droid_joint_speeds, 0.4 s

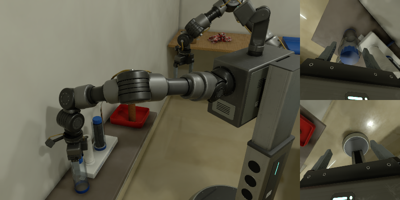R joints 137 -9 -129 102 -36 37 -158, 457 15 234, 0 0 -100, 0 -100 0, 110. L joints 10 109 -40 77 -65 25 136, 249 780 131, 0 0 -100, 88 -48 0, 75. Torso joints 696. Base. Camera -529 1039 854, 68 -54 -49, -62 -79 0

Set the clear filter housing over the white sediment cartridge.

[0.00, 0.00, 0.00, 0.00, 0.00, 0.00, 0.00, 0.00, -0.01, 0.00, 0.01, -0.01, 0.00, 0.00, 0.00, 0.68, 0.000, 0.000, 0.000, 0.000]
